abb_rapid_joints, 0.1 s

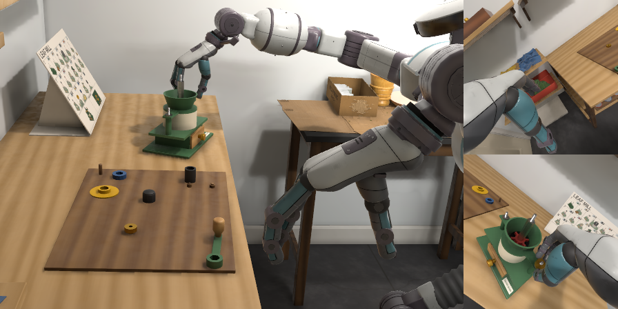R joints 117 81 -71 93 87 -63 2, 752 -585 143, 0 -1 -100, 99 17 0, 27, tips 22 35 153, 33 82 154, 9 81 155. L joints 37 75 43 112 81 -100 12, 546 602 289, 0 0 -100, -100 0 0, 119, tips 21 13 152, 30 -130 154, 6 -130 154. Torso joints 286. Base. Camera 714 1248 665, -5 -93 -37, -100 4 5
T_ROB_R: MoveAbsJ [116.8,80.7,-70.7,92.9,87.4,-63.5,2.0], vmax, fine, tool0;
T_ROB_R: g_MoveTo 26.6;
T_ROB_R: Set_thumb [21.7,34.9,153.2];
T_ROB_R: Set_index [33.4,82.4,154.5];
T_ROB_R: Set_middle [8.9,81.3,154.6];
T_ROB_L: MoveAbsJ [36.7,75.3,42.9,112.3,81.1,-99.7,12.2], vmax, fine, tool0;
T_ROB_L: g_MoveTo 119.0;
T_ROB_L: Set_thumb [21.4,13.5,151.9];
T_ROB_L: Set_index [29.9,-129.6,153.6];
T_ROB_L: Set_middle [5.7,-130.1,154.5];
Set_torso [285.5];
Set_base [0.0,0.0,0.0];

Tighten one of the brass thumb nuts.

T_ROB_R: g_MoveTo 19.3;
T_ROB_R: Set_thumb [21.7,38.8,153.2];
T_ROB_R: Set_index [33.4,78.1,154.5];
T_ROB_R: Set_middle [8.9,76.4,154.6];
Set_base [-0.1,0.0,0.0];
